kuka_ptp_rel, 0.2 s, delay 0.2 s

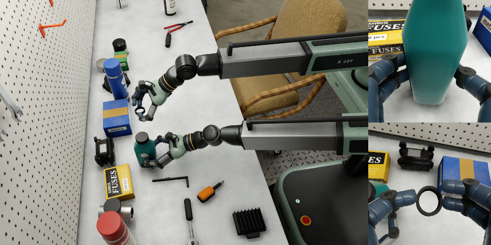R joints 2 91 229 0 -44 75, 877 -202 184, 73 -2 -68, 14 -97 18, 27, tips 0 -23 130, 12 21 131, -12 22 131. L joints -23 73 243 -68 -16 163, 860 -102 55, 92 -11 -38, -12 -99 0, 44, tips 0 33 145, 12 -28 146, -12 -28 146. Torso joints 555. Camera 774 502 945, -5 -63 -77, -99 15 -5

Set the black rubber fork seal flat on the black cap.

R: PTP_REL {A1 -2.00, A2 -0.44, A3 2.2, A4 -2.12, A5 0.27, A6 2.90}
R: GRIP(26.0)
L: GRIP(28.8)
